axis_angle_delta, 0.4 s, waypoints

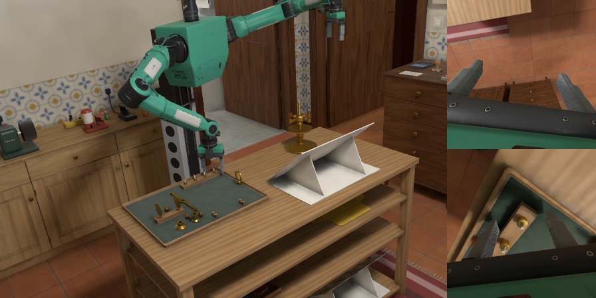R 347 -345 35, 1 1 -100, 92 40 1, 70. L 624 418 483, -1 0 -100, -77 64 1, 110. Base. Camera 1444 -1738 902, -54 74 -40, 83 55 -10

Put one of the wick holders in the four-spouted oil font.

right position: -0.1 0.0 0.1; gripper: 3.0
left position: 0.0 0.0 0.0
base: 0.0 0.0 0.0
